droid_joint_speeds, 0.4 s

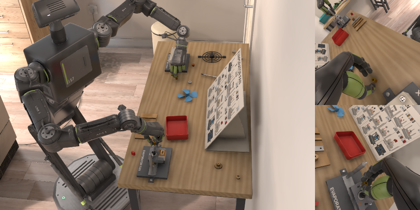R joints 75 26 -72 80 86 -63 -19, 551 -24 966, 0 1 -100, 38 92 1, 2, tips 15 38 124, 24 55 126, 6 54 125, -10 43 56, -22 42 51. L joints 64 102 -89 95 135 -63 -96, 285 487 898, 0 0 -100, -34 94 0, 25, tips 15 -27 125, 24 -67 125, 6 -66 125, -10 -40 66, -22 -39 59. Torso joints 436. Base. Camera 1368 -888 2193, -51 56 -65, 78 62 -7

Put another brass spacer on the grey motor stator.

[0.00, -0.02, -0.01, -0.02, -0.01, -0.01, 0.00, 1.00, 0.000, 0.000, 0.000, 0.000, 0.000, 0.000, 0.000, 0.000, 0.000, 0.000, 0.000, 0.000, 0.000, 0.000, 0.000, 0.00, 0.00, 0.00, 0.00, 0.00, 0.00, 0.00, 0.75, 0.000, 0.000, 0.000, 0.000, 0.000, 0.000, 0.000, 0.000, 0.000, 0.000, 0.000, 0.000, 0.000, 0.000, 0.000, 0.000, 0.000, 0.000, 0.000]
